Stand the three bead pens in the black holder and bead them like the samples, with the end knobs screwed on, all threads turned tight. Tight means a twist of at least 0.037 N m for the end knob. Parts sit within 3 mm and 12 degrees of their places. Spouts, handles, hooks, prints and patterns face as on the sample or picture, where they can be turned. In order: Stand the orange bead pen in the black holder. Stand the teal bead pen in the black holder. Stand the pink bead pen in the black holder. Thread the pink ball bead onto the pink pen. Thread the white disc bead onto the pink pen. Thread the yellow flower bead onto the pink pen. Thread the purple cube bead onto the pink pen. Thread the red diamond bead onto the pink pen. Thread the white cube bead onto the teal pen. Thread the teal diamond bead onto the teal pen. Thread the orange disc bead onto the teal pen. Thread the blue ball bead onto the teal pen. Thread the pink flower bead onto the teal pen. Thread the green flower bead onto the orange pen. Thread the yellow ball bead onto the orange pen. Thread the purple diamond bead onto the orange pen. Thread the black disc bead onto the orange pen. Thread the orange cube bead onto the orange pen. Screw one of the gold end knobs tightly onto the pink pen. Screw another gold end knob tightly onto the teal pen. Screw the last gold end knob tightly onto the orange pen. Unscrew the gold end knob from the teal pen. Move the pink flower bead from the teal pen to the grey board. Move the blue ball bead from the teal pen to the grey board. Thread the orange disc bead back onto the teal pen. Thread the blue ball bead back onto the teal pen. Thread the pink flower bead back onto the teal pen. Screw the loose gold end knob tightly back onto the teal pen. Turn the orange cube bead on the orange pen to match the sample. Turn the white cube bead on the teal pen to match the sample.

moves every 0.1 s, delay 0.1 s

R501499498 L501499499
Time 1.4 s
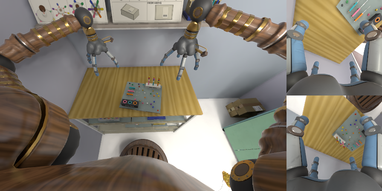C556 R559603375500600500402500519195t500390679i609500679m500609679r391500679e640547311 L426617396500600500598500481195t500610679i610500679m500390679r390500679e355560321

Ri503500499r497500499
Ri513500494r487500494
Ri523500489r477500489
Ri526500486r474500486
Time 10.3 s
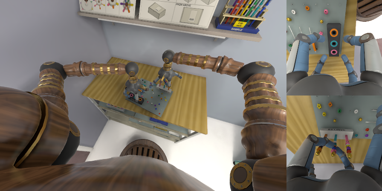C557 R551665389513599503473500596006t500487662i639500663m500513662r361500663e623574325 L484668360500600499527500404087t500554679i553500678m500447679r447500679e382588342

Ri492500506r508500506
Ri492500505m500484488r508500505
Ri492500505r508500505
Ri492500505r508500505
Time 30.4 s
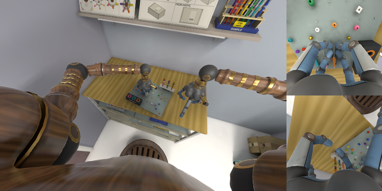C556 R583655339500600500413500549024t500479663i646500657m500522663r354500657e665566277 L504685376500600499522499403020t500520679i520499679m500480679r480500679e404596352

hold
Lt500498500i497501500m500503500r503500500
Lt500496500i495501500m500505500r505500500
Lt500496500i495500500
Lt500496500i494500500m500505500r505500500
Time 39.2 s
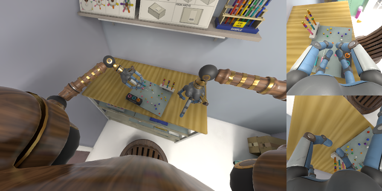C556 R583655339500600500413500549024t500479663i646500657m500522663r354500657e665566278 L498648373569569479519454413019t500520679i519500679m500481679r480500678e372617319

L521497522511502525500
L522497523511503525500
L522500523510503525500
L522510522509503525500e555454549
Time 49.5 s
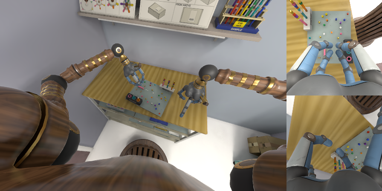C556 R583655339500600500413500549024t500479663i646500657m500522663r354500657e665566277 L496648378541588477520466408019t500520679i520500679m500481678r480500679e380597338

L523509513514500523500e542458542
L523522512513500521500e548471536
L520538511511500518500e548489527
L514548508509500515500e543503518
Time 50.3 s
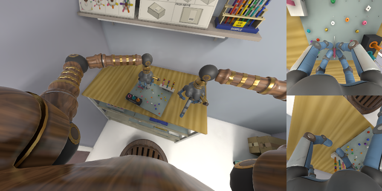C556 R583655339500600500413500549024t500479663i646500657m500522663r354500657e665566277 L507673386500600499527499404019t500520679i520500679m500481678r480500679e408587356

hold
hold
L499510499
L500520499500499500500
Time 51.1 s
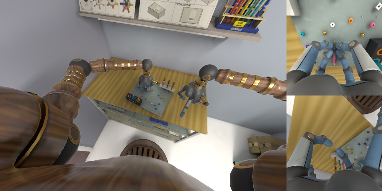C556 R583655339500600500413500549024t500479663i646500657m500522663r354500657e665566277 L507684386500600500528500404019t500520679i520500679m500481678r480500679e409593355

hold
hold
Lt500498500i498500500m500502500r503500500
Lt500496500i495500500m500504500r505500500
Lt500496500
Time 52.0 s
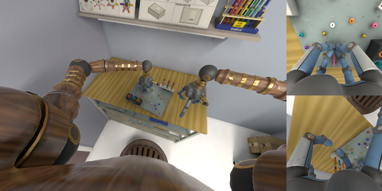C556 R583655339500600500413500549024t500479663i646500657m500522663r354500657e665566277 L507685386500600500528500404009t500514679i514500679m500485679r486500680e409594355

Lt500496497m500506496r507499495
hold
Lr506499497
hold
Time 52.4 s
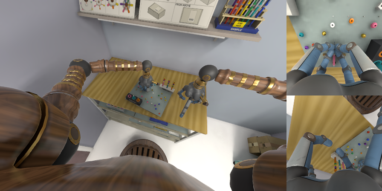C556 R583655339500600500413500549024t500479663i646500657m500522663r354500657e665566277 L507685386500600500528500404006t500513677i513500678m500487677r488501678e409594355

hold
L499498499t500496498i493501496m499507496r508499496
L499496499t500495498i492501496m499508496
L499493500
L499488499
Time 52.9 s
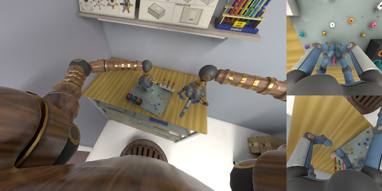C556 R583655339500600500413500549024t500479663i646500657m500522663r354500657e665566277 L507683386500600500528500404005t500513678i512500678m500488677r488501678e409593355

L498479499499500499500
L496470498498500497500e490488500
L490458496496500493500e477487495
L486449493494500488500e465491488
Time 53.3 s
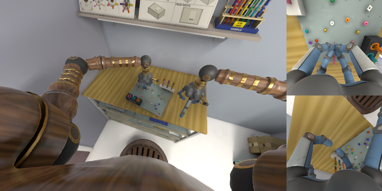C556 R583655339500600500413500549024t500479663i646500657m500522663r354500657e665566277 L505670385506600497528495404004t500512678i512500678m500489677r489500678e402588354

L481452492491500484500t500495497i491500495m500507496r508500495e457500480
L478461490489500481500i493499496e456512473
L477476489488500480500t500501501i501499502m501498502r500500501e460525468
L485491493492500486500t500498501i499500502m501501502r502500501e477521478
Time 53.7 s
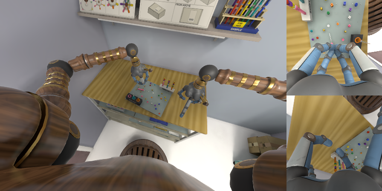C556 R583655339500600500413500549024t500479663i646500657m500522663r354500657e665566277 L498653381532593483524475406004t500512678i511500678m500489677r489500678e383592343

Lt500497501i497500501r503500501e495510493
Lt500495500i495500500m500504500r505500500
Rt500501500m500499500 L501499499t500498499i498500499m500501499r502500499
R492499503500504500500t500501499m500498499 L492499503500498502500t500506499i506500499m500495499r494500499
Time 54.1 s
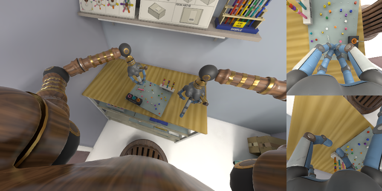C556 R583655339500600500413500549024t500479663i646500657m500522663r354500657e665566277 L497653381536591481522471407005t500512680i512500681m500487680r488500681e381594340

R480499509500509500500t500506496i496500504m500490494r504500504 L479499509500494504500t500508499i508500498m500493499r492500498
R466499517500515500500t500503500i499500500m500497500r501500500 L465499517500490506500e489488496
R455499524500520500500t500505497i497500502m500493496r503500502 L454499524499487509500e487483496
R450499527500523500500t500498502i501500499m500503503r499500499 L449499526499485510500e487481496
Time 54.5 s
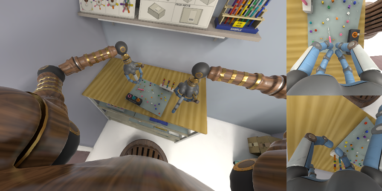C556 R569655347500600500426500567014t500483661i643500659m500516661r357500659e657570292 L483652388530594485538474411019t500520679i519500678m500481679r481500679e376589338

R449499527500524500500t500499501i503500498m500502502r497500498 L449499527500485510500e487482495
R450499526501523500500 L449499526501485510500e489484495
R451499525501523500500 L449498526501484510500e491485496
R451499525501524500500 L449498526502484510500e492484497
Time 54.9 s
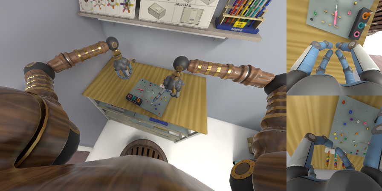C556 R547655359500600500455501589017t500482662i647500657m500518663r353500657e639575312 L459653401519598491562481424020t500520679i519500679m500481679r481500679e370582335

R451499526501523501500 L450498526502484510500
R451499527501523501500e453508533 L450499526503484510500
R451499527501524501500e451504531 L453499525503485509500
R451501526501523501500e452504527 L459504521503487508500
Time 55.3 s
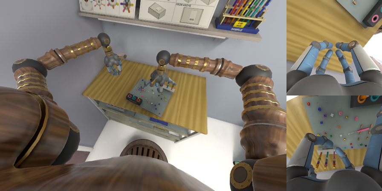C557 R524655371500600499491501600017t500482662i646500657m500518663r354500657e618577327 L436653413507600496580493441020t500520679i520500679m500481679r481500679e367576333

R452502526501523501500e450506524 L468512516503489506500
R455511525501522500500e449512520 L479519511503493504500
R458524523502521500500e451517515 L489522505502496503500
R464536519502518501500e457523509 L497516501
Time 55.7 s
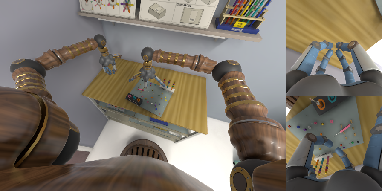C557 R503661382501600499526501597017t500482662i646500657m500518663r354500657e596582336 L425661418501600499587499451020t500520679i520500679m500481679r481500679e367578332

R472543516502514501500e462524505 L500505500
R483540510502509501500e474522501
R492531505502504501500e484518499
R498518501
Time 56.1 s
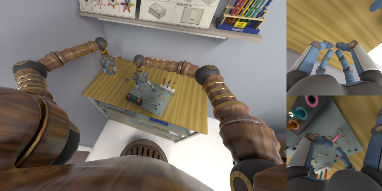C557 R494678387500600499540501591017t500482662i646500657m500518663r354500657e584590337 L425662419500600500587500451020t500520679i520500679m500481679r481500679e367579332

R501507499501500501500
hold
hold
hold
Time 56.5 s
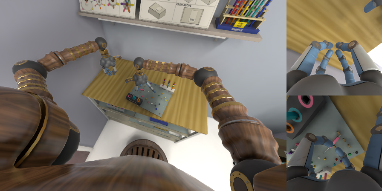C557 R494680388500600500540500591017t500482662i646500657m500518663r354500657e584592337 L425662419500600500587500451020t500520679i520500679m500481679r481500679e367579332

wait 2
R502498499 L502499498
hold
R502499499 L502498499
hold
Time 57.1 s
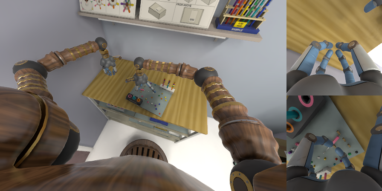C557 R494679388500600500540500591017t500482662i646500657m500518663r354500657e584592337 L426662419500600500587500451020t500520679i520500679m500481679r481500679e367579332

hold
R500507500500502500500
R499516500501504499500
R499518500
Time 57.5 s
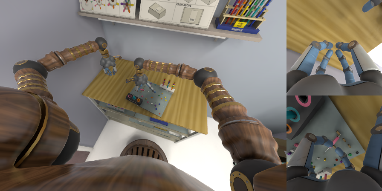C557 R494683388500600500543500590017t500482662i646500657m500518663r354500657e583594336 L426662419500600500587500451020t500520679i520500679m500481679r481500679e367579332

R500515500
R501510499
R501506498e496502500 L501499498
Re496500501
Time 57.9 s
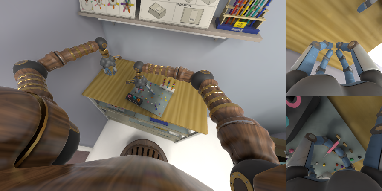C557 R494689388501600500544499590017t500482662i646500657m500518663r354500657e582596336 L426662419500600500587500451020t500520679i520500679m500481679r481500679e367579332

R501500499
Rt500502500m500498500
Rt500504500m500495500
Rt500504500
Rt500504500m500495500
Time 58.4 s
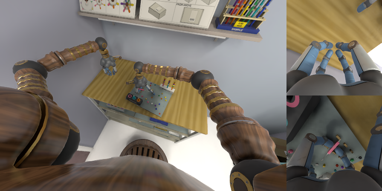C557 R494689388501600501544499590012t500484662i646500657m500516663r354500657e582596336 L426662419500600500587500451020t500520679i520500679m500481679r481500679e367579332

Rt500504500m500495500
Rt500504500m500495500
Rt500500499m500498498
Rt500502497i497500503m500495495r503500503
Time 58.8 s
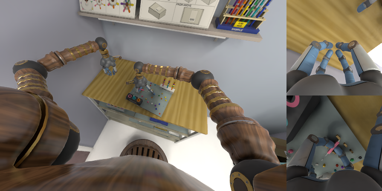C557 R494689388501600501544499590005t500488663i646500657m500512664r354500657e582596336 L426662419500600500587500451020t500520679i520500679m500481679r481500679e367579332

Rt500503496i492500507m500493493r508500507
Ri491500508m500494495r509500508
Rt500504498i491500507m500495497r509500507
Ri490500507r509500507
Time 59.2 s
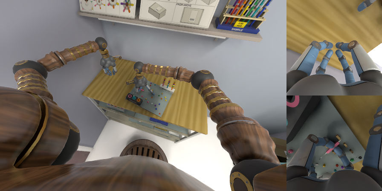C557 R494689388501600501544499590004t500487662i639500664m500511661r361500664e582596336 L426662419500600500587500451020t500520679i520500679m500481679r481500679e367579332

Rt500504498i493500505r508500506
Ri497500502r508500505
R501498499r505500503
R501495499
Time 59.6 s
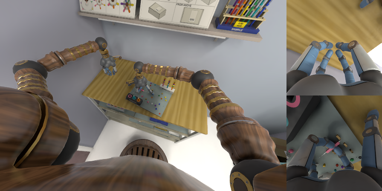C557 R494688388501600500544499590003t500488662i627500672m500511662r368500669e582596336 L426662419500600500587500451020t500520679i520500679m500481679r481500679e367579332

R500490499500502501500m500494497r506500504
R501486500500503501500r507500504
R502489506500504500500
R501494512500505500500
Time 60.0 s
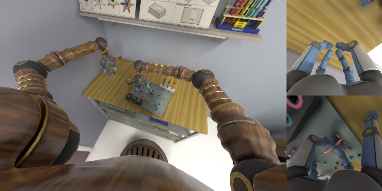C557 R494684389500600500546499589003t500488662i626500673m500511663r375500673e582594336 L426662419500600500587500451020t500520679i520500679m500481679r481500679e367579332

R501500512500504500500t500505497m500494496r503500501e488497503
R501503509500502500500
R501502505r503500501
Rr504500502
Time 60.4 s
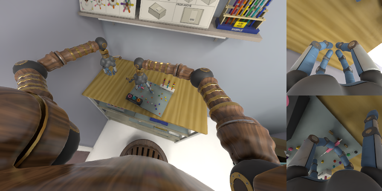C557 R494685394501600500551500586003t500488663i626500673m500511663r379500675e579594337 L426662419500600500587500451020t500520679i520500679m500481679r481500679e368579332

hold
Rr504500502
hold
R501500498
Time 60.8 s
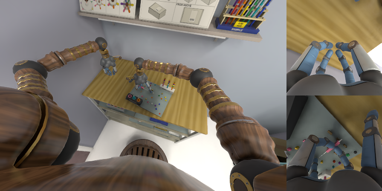C557 R494685394500600500551500586003t500489663i626500673m500511663r384500677e579594337 L426662419500600500587500451020t500520679i520500679m500481679r481500679e367579332

R500501498501498499500
R500502498
R501501498t500503497i502500499m500495496
Rt500501499i501500500m500498499
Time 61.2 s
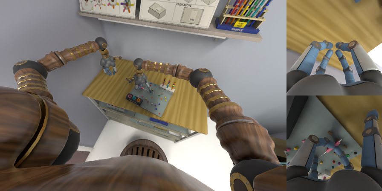C557 R494686394501600501549499587003t500488663i626500673m500511663r384500677e579594337 L426662419500600500587500451020t500520679i520500679m500481679r481500679e368579332

R501499499t500499500m500501500
Rt500498500m500502500
Rt500497500m500503500
Rt500494500i507500495m500507500r489500494
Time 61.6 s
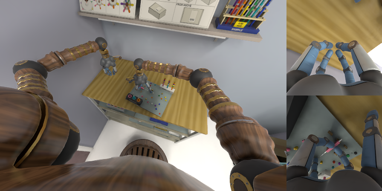C557 R494686394501600501549499587006t500487663i626500673m500512663r384500677e579594337 L426662419500600500587500451020t500520679i520500679m500481679r481500679e367579332

Ri512500492r483500491
Ri509500493r480500489
Ri514500489r484500489
Rr488500491
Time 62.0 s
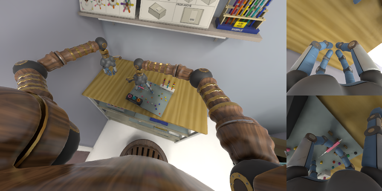C557 R494686394501600501549499587016t500482663i633500669m500518663r365500667e579594337 L426662419500600500587500451020t500520679i520500679m500481679r481500679e367579332

Ri509500493r490500492
Rr493500494
Ri505500496
Ri505500496
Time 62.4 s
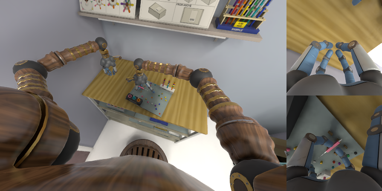C557 R494686394501600501549499587017t500482663i640500663m500518663r357500660e579594337 L426662419500600500587500451020t500520679i520500679m500481679r481500679e367579332

Ri505500496r496500496
R501497498i505500496
R504485497500499500500r495500496
R508471495500496500500r495500496 L503498498
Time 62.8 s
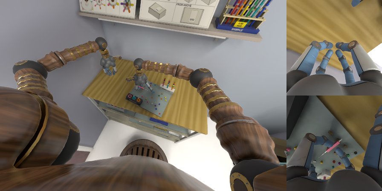C557 R495683394502600501549499587017t500482663i645500659m500518663r357500660e580593337 L426662418500600500587500451020t500520679i520500679m500481679r481500679e368579332

R517458489500491500500i502500498r497500497e523479501 L515498493500504500500
R526451483499487500500e533474499 L529499487500508500500
R534452478499484500500e540476495 L544499481500512500500
R540459474499481500500r497500497e543479491 L556499477500515500500
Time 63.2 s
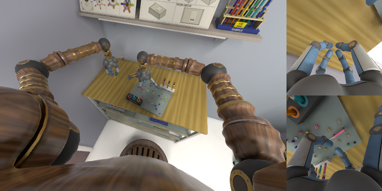C557 R505664387501600502531498595017t500482663i644500659m500518663r357500660e596583336 L437662414500600500581500442020t500520679i520500679m500481679r481500679e370579334

R545470471498478500500e546483486 L560498476500516500500
R549481470498476500500e548488481 L560498476500516500500
R550491468498475500500e549494476 L559499476500516500500
R551497467498474499500e547497473 L559500475500516500500
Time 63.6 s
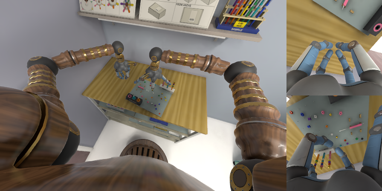C557 R526655374500600501496499600017t500482663i644500659m500518663r356500660e619577327 L464662404500600500564501423020t500520679i520500679m500481679r481500679e379580343

R551500467499474499500e546496470 L559500475500516500500
R552500467499474500500e547495465 L559499475500516500500
R552500467498474500500e544495463 L559499475500516500500
R552500467498475499500e542492461 L556501477500515500500
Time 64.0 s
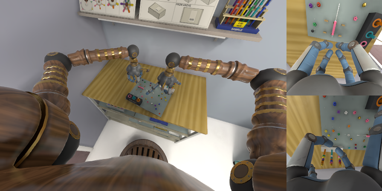C556 R548655360500600501456499590017t500482663i644500659m500518663r356500660e640574311 L490662393499600501543501410020t500520679i520500679m500481679r481500679e395580352

R551500467499475499500e540490458 L547510480499513499500
R550499468499475500500e538492454 L537520484499510499500
R549500468499475500500e535490452 L523525490500506499500
R547500470499476500500 L511525494500503499500
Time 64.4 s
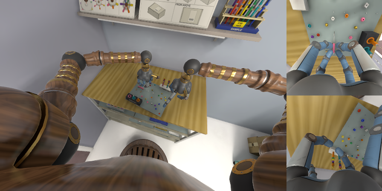C556 R570655347500600501425499566017t500482663i644500659m500518663r356500660e657569290 L506670387499600500528500404020t500520679i520500679m500481679r481500679e408585357

R536499476499481499500 L503515497
R525499483499487499500
R512499491
hold
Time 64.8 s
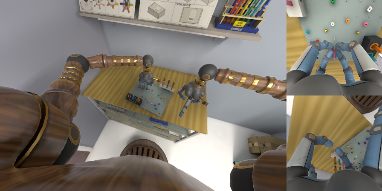C556 R583654339499600500413499549017t500482663i644500659m500518663r356500660e665567277 L508674386500600500527500404020t500520679i520500679m500481679r481500679e409587357

L499500500
hold
hold
R499499499500499500500
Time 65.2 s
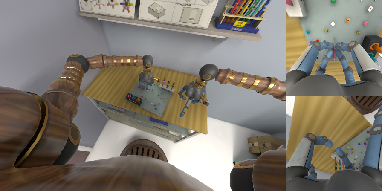C556 R583654339500600500413500549017t500482663i644500659m500518663r356500660e665567277 L508674386500600500527500404020t500520679i520500679m500481679r481500679e409587357

L498499499
L497499499
hold
hold
